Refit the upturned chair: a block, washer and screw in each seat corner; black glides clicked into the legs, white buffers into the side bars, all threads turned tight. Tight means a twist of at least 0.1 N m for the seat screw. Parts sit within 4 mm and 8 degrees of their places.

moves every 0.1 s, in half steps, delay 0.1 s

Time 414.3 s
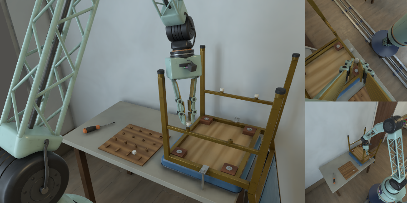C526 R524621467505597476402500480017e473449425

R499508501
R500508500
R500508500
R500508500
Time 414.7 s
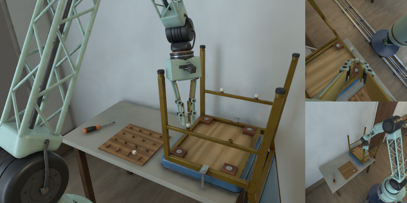C526 R524623467505597476402500480017e474450426

R500506500
R500506500
hold
hold
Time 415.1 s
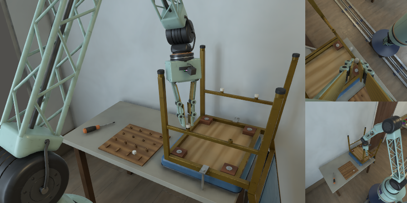C526 R524624467505597476402500480017e474451427

hold
R500506500
R501510499
R501514499
R500512500
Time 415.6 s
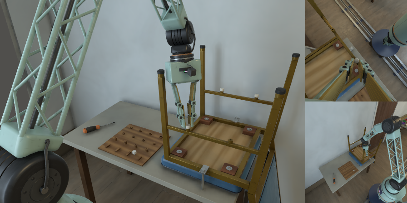C526 R524625467505597476402500480017e475451428

R500516500
R501518499
R501520499
hold
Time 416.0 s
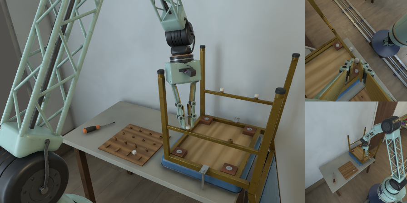C526 R524626467505597476402500480017e475452429

hold
R501512499
R500504500
R500500500
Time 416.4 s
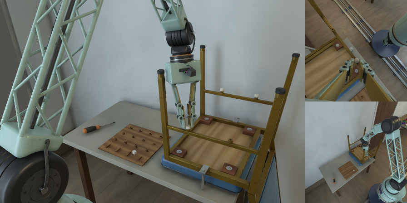C526 R524626467505597475402500480017e475452429

R500498500
hold
hold
R500498500500500500513
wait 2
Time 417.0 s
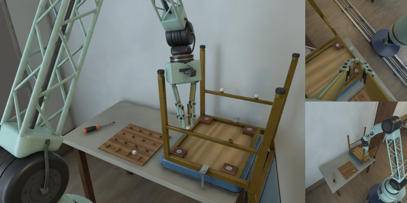C526 R524626467505597476402500480017e475451428

hold
hold
hold
hold
hold
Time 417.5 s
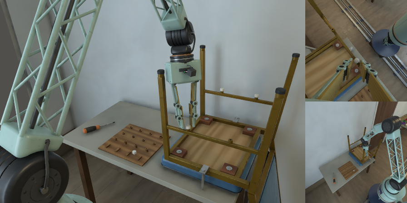C526 R524625467505597476402500480031e475451428

R500482500
R500466503
R498466518501492504500
R496486539501484507500
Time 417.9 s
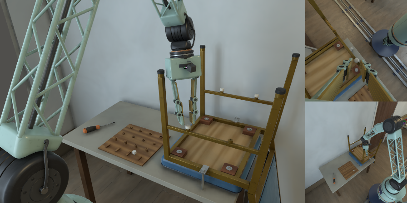C526 R524620468505597477402500479031e473450426

R493514566501472513500
R487538586504460516500
R471562592505458514500
R449570583507460510500
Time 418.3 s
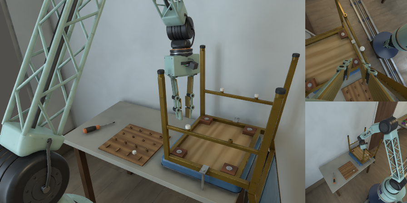C526 R522625483501598478410491456031e475454433

R431578569507464505500
R419580553508470500500
R411580542507474496500
R407580534506478495500
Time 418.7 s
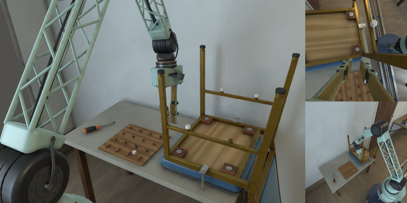C526 R507641497504598481424490435031e472463449

R403580530506480495500
R403580524506482495500
R403580522504482496500
R403580519503484494500
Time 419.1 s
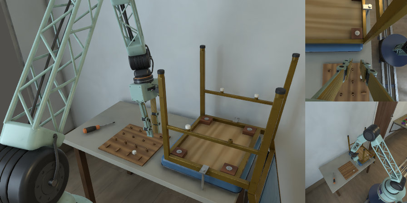C526 R486659503512598484435495424031e460470463

R404576517503486494500
R410568515503486494500
R433552510502490496500
R455534504501494499500
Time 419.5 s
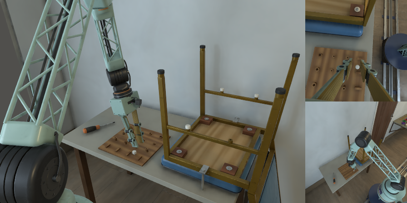C526 R466675507520597486443499418031e444480478

R480516502
R494504500
hold
hold
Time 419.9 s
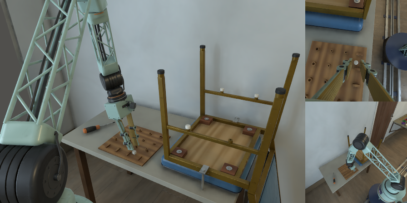C526 R462678507521597486445500417031e439484482

R501514499
R500528500
R501536501
R501530501
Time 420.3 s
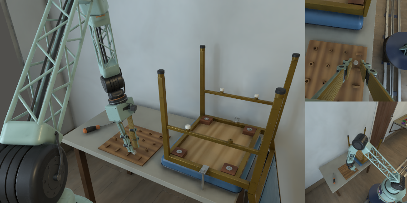C526 R462682507520597486445500417031e440486483

R500524500
R500514500
R500506500
hold
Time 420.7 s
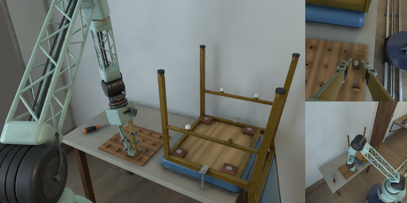C526 R462686507520597486445500417031e441490487

hold
hold
R500500500500500500469
hold
hold
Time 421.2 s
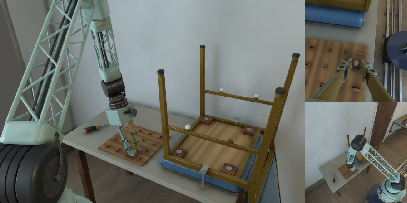C526 R462687507520597487445500417031e441491487

hold
hold
hold
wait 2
R500482500
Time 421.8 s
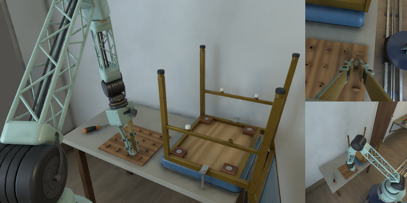C526 R462687507520597487445500417018e441491487

R503462500
R517442495499506501500
R537432490496514501500
R564424484493524504500
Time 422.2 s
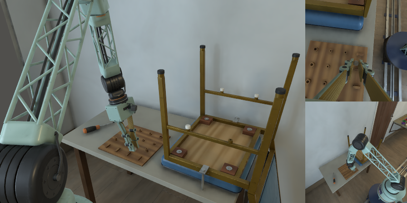C526 R464679507520597487443500418018e441485482

R583426478491530505500
R593428477490532504500
R593424477489534502500
R593424477487532501500
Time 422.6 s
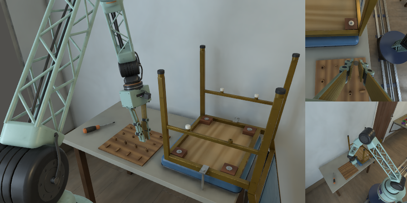C526 R480663503512597479428494431018e455475470

R594426475487532498500
R595430473486532497500
R595432467487532495500
R594436457490532495500
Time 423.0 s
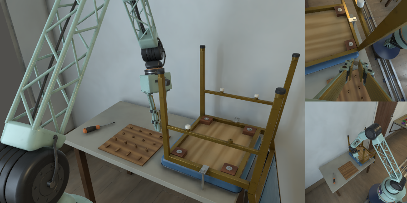C526 R500646497504595470413488452018e468470460

R591440448492534494500
R590446439493534493500
R589450431495532491500
R587458423498532491500
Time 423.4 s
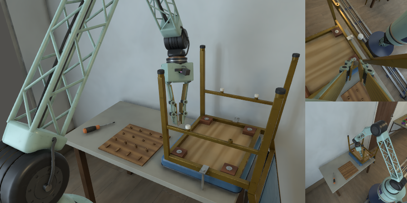C526 R520633486498594465404489476018e479466449

R584464420498532491500
R581468414500530492500
R577472410502530490500
R573476402503530489500
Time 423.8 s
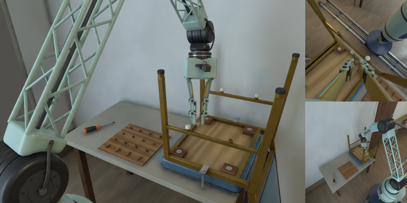C526 R538624469493594467400493500018e488461434

R570482402505530490500
R565486405506528492500
R557490412505524493500
R541492432503518494500
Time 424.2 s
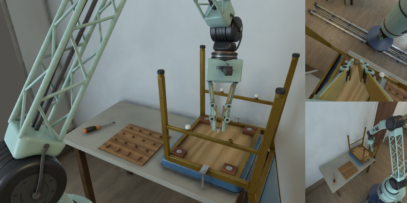C526 R553620448492596475403497522018e495455417

R527496459500512494500
R512498481
hold
hold
